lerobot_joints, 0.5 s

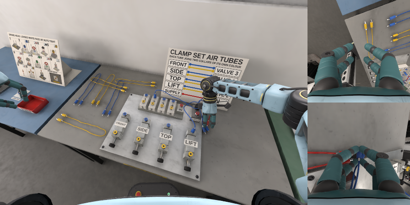R joints 82 42 -110 75 -79 92 50, 423 -294 40, -49 -12 -86, -84 33 43, 0, tips 19 -6 132, 19 8 132, -19 9 132, -19 -7 132. L joints 99 76 -93 67 -84 102 -43, 441 547 234, -8 -12 -99, 83 -56 0, 25, tips 19 20 131, 19 -20 131, -19 -20 131, -19 20 131. Torso joints 757. Base. Head -1 52. Camera 129 0 611, 62 -1 -79, -1 -100 0
{"right_j1.pos": 81.9, "right_j2.pos": 42.0, "right_j3.pos": -110.1, "right_j4.pos": 75.4, "right_j5.pos": -79.1, "right_j6.pos": 92.5, "right_j7.pos": 49.9, "right_grip.pos": 0, "right_thumb_x.pos": 18.6, "right_thumb_y.pos": -5.8, "right_thumb_z.pos": 131.8, "right_index_x.pos": 18.6, "right_index_y.pos": 7.6, "right_index_z.pos": 131.8, "right_middle_x.pos": -18.6, "right_middle_y.pos": 8.6, "right_middle_z.pos": 132.0, "right_ring_x.pos": -18.6, "right_ring_y.pos": -7.4, "right_ring_z.pos": 132.2, "left_j1.pos": 99.3, "left_j2.pos": 76.2, "left_j3.pos": -92.8, "left_j4.pos": 66.9, "left_j5.pos": -84.3, "left_j6.pos": 101.9, "left_j7.pos": -42.8, "left_grip.pos": 22, "left_thumb_x.pos": 18.6, "left_thumb_y.pos": 20.5, "left_thumb_z.pos": 131.0, "left_index_x.pos": 18.6, "left_index_y.pos": -20.4, "left_index_z.pos": 130.8, "left_middle_x.pos": -18.6, "left_middle_y.pos": -20.4, "left_middle_z.pos": 130.8, "left_ring_x.pos": -18.6, "left_ring_y.pos": 20.4, "left_ring_z.pos": 130.8, "t1.pos": 757.4, "forward.pos": 0.0, "left.pos": 0.0, "turn_left.pos": 0.0, "pan.pos": -0.9, "tilt.pos": 51.8}

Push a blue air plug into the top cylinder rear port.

{"right_j1.pos": 84.1, "right_j2.pos": 43.6, "right_j3.pos": -109.5, "right_j4.pos": 77.8, "right_j5.pos": -78.6, "right_j6.pos": 94.6, "right_j7.pos": 50.9, "right_grip.pos": 0, "right_thumb_x.pos": 18.6, "right_thumb_y.pos": 5.0, "right_thumb_z.pos": 127.9, "right_index_x.pos": 18.6, "right_index_y.pos": -6.3, "right_index_z.pos": 125.9, "right_middle_x.pos": -18.6, "right_middle_y.pos": -6.5, "right_middle_z.pos": 126.3, "right_ring_x.pos": -18.6, "right_ring_y.pos": 7.9, "right_ring_z.pos": 126.2, "left_j1.pos": 99.3, "left_j2.pos": 76.2, "left_j3.pos": -92.8, "left_j4.pos": 66.9, "left_j5.pos": -84.3, "left_j6.pos": 101.9, "left_j7.pos": -42.8, "left_grip.pos": 22, "left_thumb_x.pos": 18.6, "left_thumb_y.pos": 20.5, "left_thumb_z.pos": 131.4, "left_index_x.pos": 18.6, "left_index_y.pos": -20.5, "left_index_z.pos": 131.6, "left_middle_x.pos": -18.6, "left_middle_y.pos": -20.5, "left_middle_z.pos": 131.6, "left_ring_x.pos": -18.6, "left_ring_y.pos": 20.5, "left_ring_z.pos": 131.6, "t1.pos": 757.5, "forward.pos": -0.2, "left.pos": -0.1, "turn_left.pos": 0.0, "pan.pos": -0.9, "tilt.pos": 51.8}
